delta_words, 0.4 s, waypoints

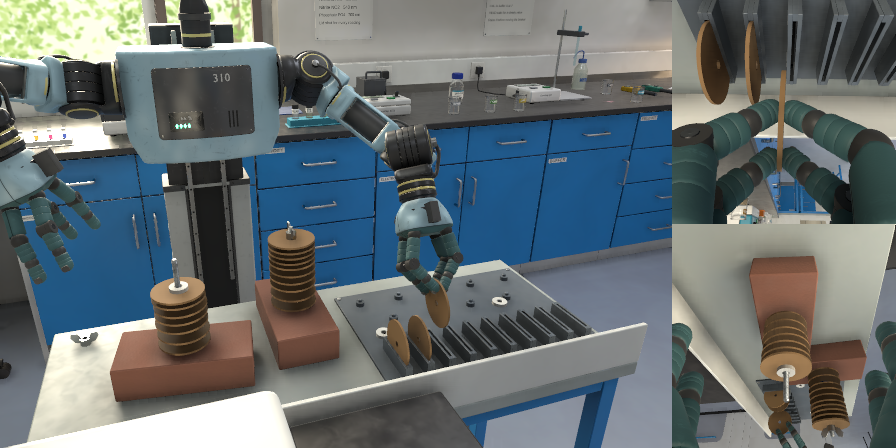R -362 310 653, 37 93 5, -14 0 99, 112, tips 19 -66 131, 19 66 131, -19 66 131, -19 -66 131. L 152 413 726, 16 84 -51, 95 1 31, 0, tips 18 5 129, 19 -8 130, -19 -10 130, -19 4 130. Base. Camera 534, 0 39 92, 100 0 0

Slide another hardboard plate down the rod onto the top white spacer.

R right 0 tipaway 0t500500500i500500500m500500500r500500500 L left 120 up 99 near 6 tipnear 14 ccw 8 tipleft 19t500488494i500520489m500520490r500478487 B500500500
